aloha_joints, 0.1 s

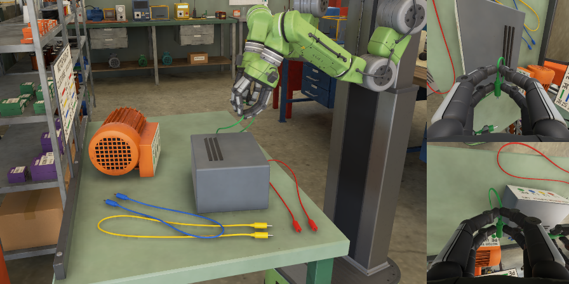R joints -24 -27 40 106 134 128 79, 406 -60 211, 28 11 -95, 16 97 17, 0, tips 18 -3 147, 18 10 147, -18 15 146, -18 -10 146. L joints -14 -9 20 112 142 116 -44, 501 82 227, 46 -13 -88, 82 -31 48, 0, tips 19 8 147, 18 -8 147, -18 -12 146, -18 12 146. Torso joints 829. Base. Camera 1067 974 558, -43 -82 -37, -88 47 -1
[-0.252, -0.150, 0.341, 1.956, 2.482, 2.027, -0.766, 0.00, 0.019, 0.008, 0.147, 0.018, -0.008, 0.147, -0.018, -0.012, 0.146, -0.018, 0.012, 0.146, -0.412, -0.473, 0.705, 1.855, 2.337, 2.228, 1.373, 0.00, 0.018, -0.003, 0.147, 0.018, 0.010, 0.147, -0.018, 0.015, 0.146, -0.018, -0.010, 0.146, 0.829, 0.000, 0.000, 0.000]

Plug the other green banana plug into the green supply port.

[-0.142, -0.137, 0.379, 1.952, 2.395, 2.163, -0.606, 0.00, 0.018, -0.003, 0.143, 0.018, 0.006, 0.140, -0.018, -0.001, 0.141, -0.018, 0.001, 0.141, -0.545, -0.439, 0.693, 1.882, 2.306, 2.301, 1.657, 0.00, 0.018, 0.007, 0.142, 0.018, -0.005, 0.140, -0.018, 0.004, 0.141, -0.018, 0.000, 0.142, 0.829, 0.000, 0.000, 0.000]
